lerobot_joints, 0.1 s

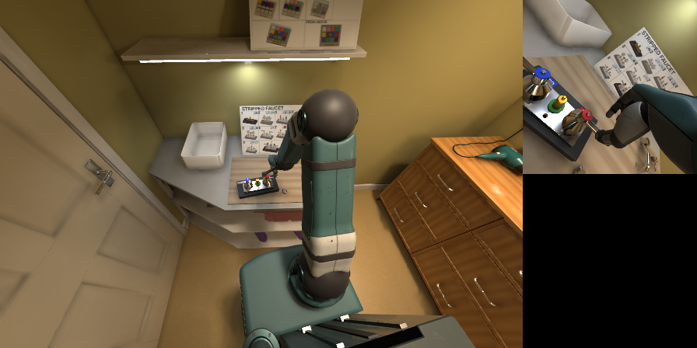R joints 4 29 127 -13 -7, 553 -23 125, 1 -8 -100, 100 3 1, 18, tips 15 24 124, 15 70 126, 6 43 74. Torso joints 655. Base. Head -12 52. Camera 14 157 821, 61 -13 -78, -21 -98 0
{"j1.pos": 4.0, "j2.pos": 28.6, "j3.pos": 126.6, "j4.pos": -13.2, "j5.pos": -7.1, "grip.pos": 19, "thumb_x.pos": 15.4, "thumb_y.pos": 23.7, "thumb_z.pos": 124.4, "index_x.pos": 15.1, "index_y.pos": 69.7, "index_z.pos": 125.5, "middle_x.pos": 6.4, "middle_y.pos": 43.4, "middle_z.pos": 74.2, "t1.pos": 655.4, "forward.pos": 0.0, "left.pos": 0.0, "turn_left.pos": 0.0, "pan.pos": -12.1, "tilt.pos": 51.6}

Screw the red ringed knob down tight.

{"j1.pos": 2.6, "j2.pos": 28.1, "j3.pos": 127.5, "j4.pos": -14.4, "j5.pos": -13.4, "grip.pos": 19, "thumb_x.pos": 15.3, "thumb_y.pos": 24.4, "thumb_z.pos": 124.5, "index_x.pos": 14.5, "index_y.pos": 69.8, "index_z.pos": 125.5, "middle_x.pos": 6.3, "middle_y.pos": 43.5, "middle_z.pos": 74.1, "t1.pos": 655.4, "forward.pos": 0.0, "left.pos": 0.0, "turn_left.pos": 0.0, "pan.pos": -12.1, "tilt.pos": 51.6}
